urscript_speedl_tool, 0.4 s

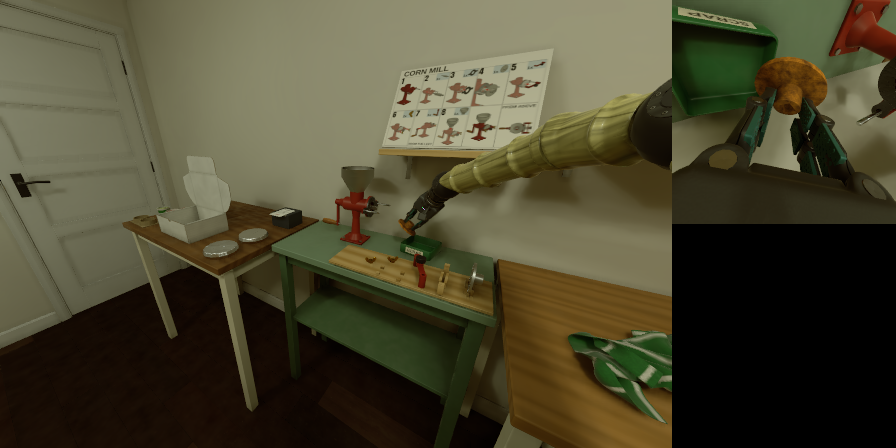R 313 310 845, -15 76 64, -61 -58 55, 31. Camera 1284, 0 36 93, 100 0 0

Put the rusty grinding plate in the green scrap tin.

speedl(in_tool([-0.021, -0.077, 0.006, 0.70, -0.28, -0.70]), a=5)
rq_move(255)
